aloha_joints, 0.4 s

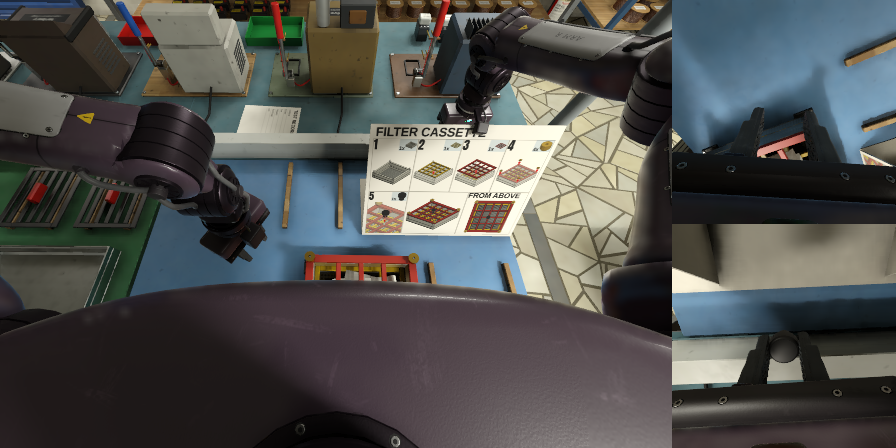R joints 97 29 -125 55 -66 22 -63, 619 -312 120, 1 0 -100, -4 100 0, 28. L joints 119 47 -124 143 -67 2 -118, 292 169 182, 0 0 -100, 87 -48 0, 40. Torso joints 839. Base. Camera 117 0 667, 42 0 -91, 1 -100 0
[2.084, 0.816, -2.172, 2.504, -1.173, 0.041, -2.056, 0.37, 1.688, 0.509, -2.187, 0.960, -1.144, 0.393, -1.101, 0.25, 0.839, 0.000, 0.000, 0.000]

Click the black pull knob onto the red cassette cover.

[2.084, 0.816, -2.172, 2.503, -1.173, 0.041, -2.057, 0.37, 1.912, 0.517, -2.174, 0.999, -1.365, 0.478, -1.166, 0.00, 0.839, 0.000, 0.000, 0.000]
